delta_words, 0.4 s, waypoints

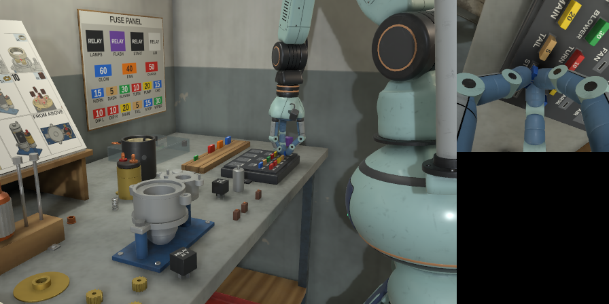R 155 280 1079, -1 100 1, -90 -1 44, 0, tips 0 -10 145, 5 5 144, -4 5 144. Base. Camera 329, 0 26 97, 100 0 0

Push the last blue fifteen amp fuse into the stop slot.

R down 14 tipaway 0 open 44t500531476i466478462m535477460
